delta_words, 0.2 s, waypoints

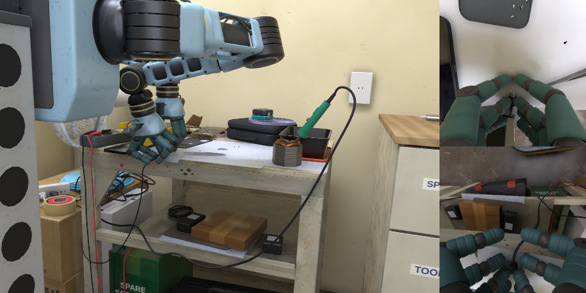R -149 236 942, 24 96 14, -92 17 36, 17, tips 19 -17 109, 19 16 110, -19 16 109, -19 -17 109. L -132 204 994, 1 100 2, 94 0 -34, 3, tips 19 10 131, 19 -10 131, -19 -10 131, -19 10 131. Base. Camera 841, 1 19 98, 100 -3 0

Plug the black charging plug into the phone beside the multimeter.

R right 0 open 1t500501500i500500500m500500500r500500500 L right 0 close 1t500500500i500500500m500501500r500499500 B500500500
